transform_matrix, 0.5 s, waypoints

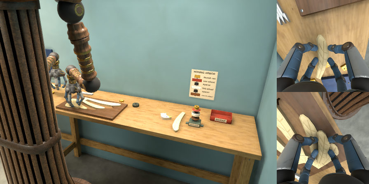R 444 114 908, -1 1 -100, -17 99 1, 55, tips 0 -36 178, 38 0 178, 1 39 178, -36 -2 178. L 594 404 954, 0 0 -100, -84 -54 0, 52, tips 0 36 178, 36 -1 178, 1 -36 178, -37 0 178. Base. Camera -818 -960 1664, 86 35 -38, 38 -93 0
right matrix: -0.986 -0.165 -0.014 0.444 -0.165 0.986 0.006 0.114 0.013 0.008 -1.000 0.908; gripper: 0.055; thumb: 0.000 -0.036 0.178; index: 0.038 0.000 0.178; middle: 0.001 0.039 0.178; ring: -0.036 -0.002 0.178
left matrix: 0.545 -0.839 -0.002 0.594 -0.839 -0.545 0.000 0.404 -0.001 0.002 -1.000 0.954; gripper: 0.052; thumb: 0.000 0.036 0.178; index: 0.036 -0.001 0.178; middle: 0.001 -0.036 0.178; ring: -0.037 0.000 0.178
base: 0.000 0.000 0.000

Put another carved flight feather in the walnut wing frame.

right matrix: -0.986 -0.167 -0.016 0.446 -0.167 0.986 0.008 0.116 0.014 0.010 -1.000 0.907; gripper: 0.067; thumb: 0.000 -0.043 0.178; index: 0.043 0.001 0.179; middle: 0.001 0.044 0.178; ring: -0.044 -0.001 0.179
left matrix: 0.545 -0.839 -0.003 0.595 -0.839 -0.545 0.001 0.404 -0.002 0.002 -1.000 0.954; gripper: 0.037; thumb: 0.000 0.033 0.177; index: 0.030 0.005 0.176; middle: -0.004 -0.031 0.176; ring: -0.031 -0.005 0.176
